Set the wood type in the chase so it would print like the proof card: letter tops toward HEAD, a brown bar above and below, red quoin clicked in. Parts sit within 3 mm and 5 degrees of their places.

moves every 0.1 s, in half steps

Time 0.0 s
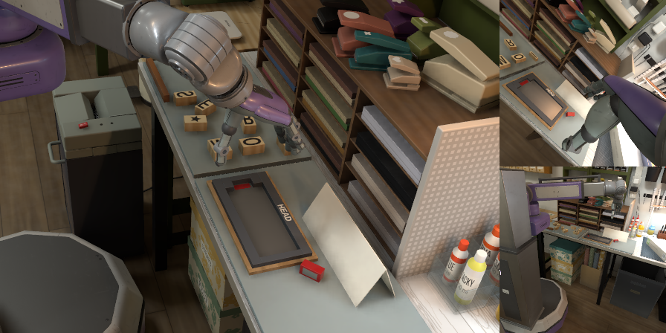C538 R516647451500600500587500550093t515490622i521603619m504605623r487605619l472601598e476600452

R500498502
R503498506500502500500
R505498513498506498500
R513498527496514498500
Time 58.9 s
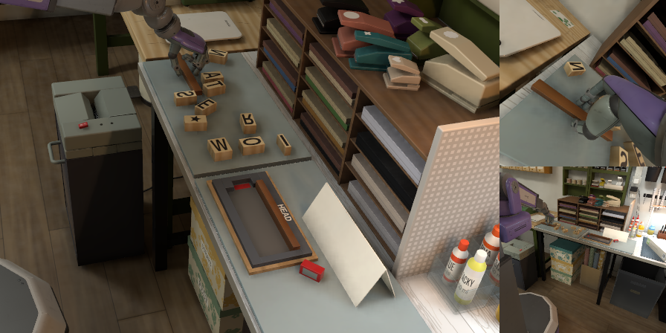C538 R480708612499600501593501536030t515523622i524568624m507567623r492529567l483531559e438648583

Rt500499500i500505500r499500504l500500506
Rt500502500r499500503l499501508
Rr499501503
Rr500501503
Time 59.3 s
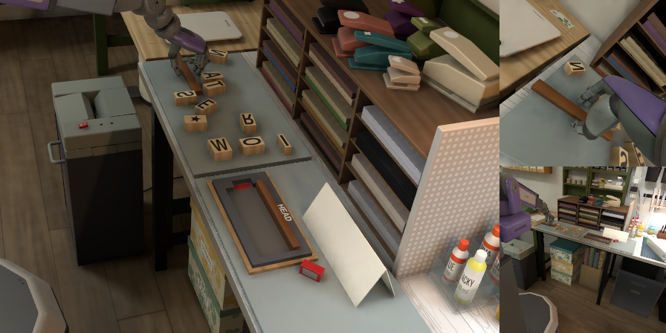C538 R480708612499600501593501536032t515524622i524570623m507571623r491530573l482531567e438648583

Rr500501503l501501504
R500496498r500501503
R498492498r500501503
R498482498l500501502
R500468498
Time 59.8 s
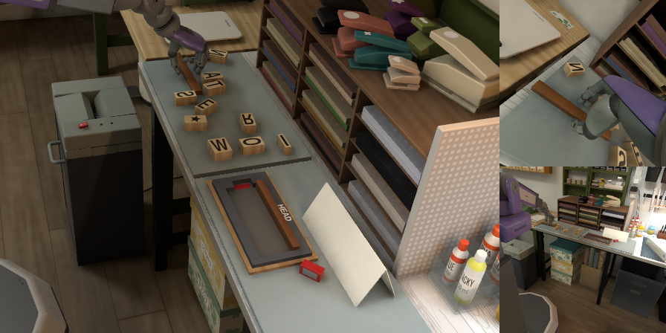C538 R480706612499600501593501536032t515524622i524571623m507571623r492531578l482532570e437647583

R500460498
R500456498
R500464498
R500482498
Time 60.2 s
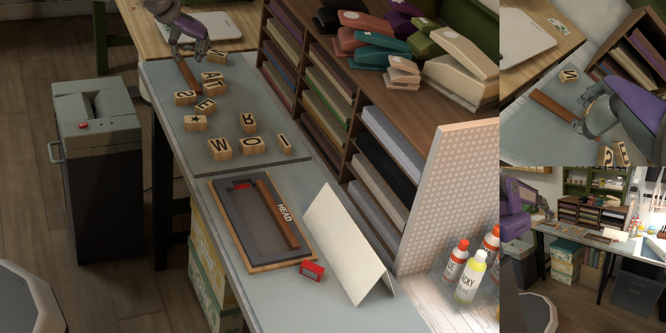C538 R480698612499600501593501536032t515524622i524571623m507571623r492531578l482532571e437640583

R500494498
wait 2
Rt500499500i500502500
Rt500492501i499510500m499493497
Rt500480502i496522499m498480488
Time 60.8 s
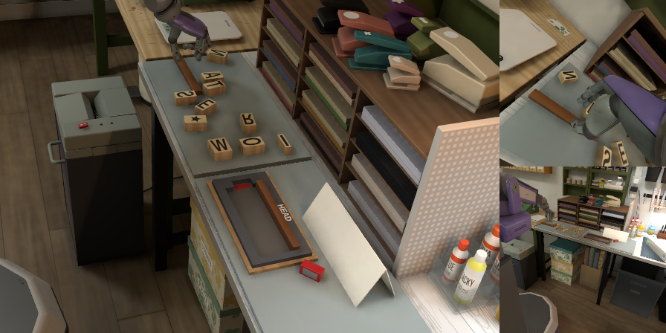C538 R480697612499600501593501536034t515522622i524573623m506570622r492531578l482532571e437640583

Rt500471500i496528496m499471475
Rt500474498i494523495m501476471
Rt500483498i495513496m501485476
hold
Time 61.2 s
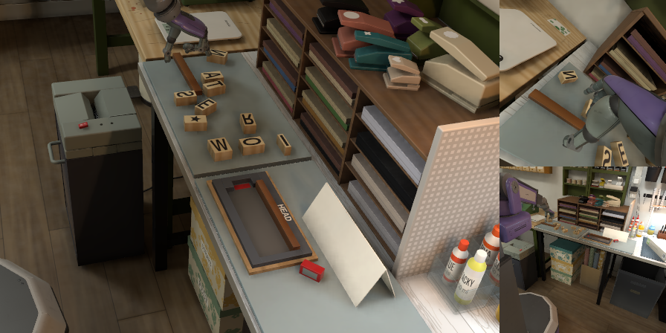C538 R480697612499600501593501536063t515493622i517602619m506540593r492531578l482532571e437640583

Rm500497494
hold
Rt500504500i500497501
R498498496t500507500i499494502
R496498496t500510500i499491503
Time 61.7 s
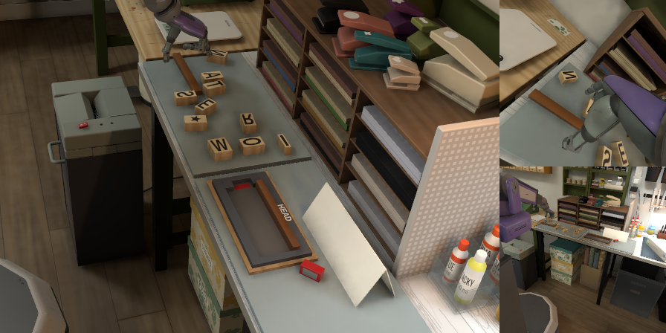C538 R480697612499600501593501536061t515493622i516601619m506537587r492531578l482532571e437639583

R494498497t500511500i500490503
Rt500511500i500489502
R496498496t500511500i500489502
R496498496t500510500i500489501
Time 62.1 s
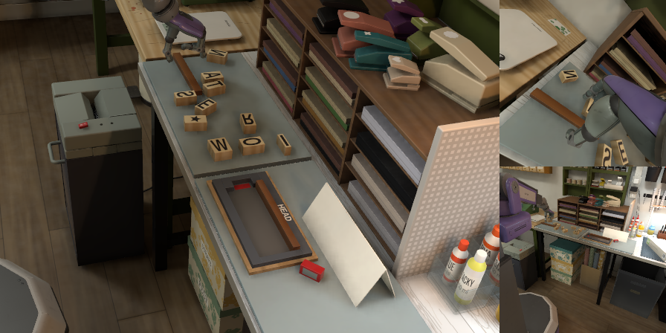C538 R479697612499600501593501536041t515506622i515588622m506537587r492531578l482532571e436639583

R494498497t500508500i500491501
Rt500506500i500491500
R496500496t500505500i500490500
R496500496t500505500i500491500
